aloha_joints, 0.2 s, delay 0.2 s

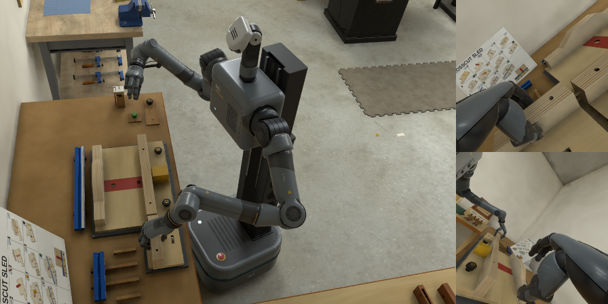R joints -16 22 50 130 113 -92 -49, 368 -347 208, 39 55 -74, 42 61 67, 62, tips 17 7 124, 27 86 125, 6 86 125, -13 40 67. L joints 9 60 -17 122 48 -63 23, 548 268 91, 1 -2 -100, -95 32 -2, 32, tips 17 -20 124, 25 -68 125, 6 -68 125, -14 -68 121. Torso joints 650. Base. Camera 848 1089 1454, -39 -57 -72, -87 49 8
[0.158, 1.047, -0.304, 2.125, 0.840, -1.105, 0.396, 0.33, 0.017, -0.020, 0.124, 0.025, -0.068, 0.125, 0.006, -0.068, 0.125, -0.014, -0.068, 0.121, -0.281, 0.385, 0.881, 2.267, 1.979, -1.610, -0.848, 0.65, 0.017, 0.007, 0.124, 0.027, 0.086, 0.125, 0.006, 0.086, 0.125, -0.013, 0.040, 0.067, 0.650, 0.000, 0.000, 0.000]

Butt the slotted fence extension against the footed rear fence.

[0.150, 1.037, -0.318, 2.115, 0.821, -1.089, 0.393, 0.17, 0.018, -0.041, 0.119, 0.024, -0.057, 0.122, 0.006, -0.060, 0.122, -0.014, -0.066, 0.120, -0.282, 0.385, 0.882, 2.267, 1.980, -1.610, -0.848, 0.64, 0.017, 0.007, 0.124, 0.027, 0.086, 0.125, 0.006, 0.086, 0.125, -0.013, 0.040, 0.066, 0.650, 0.000, 0.000, 0.000]
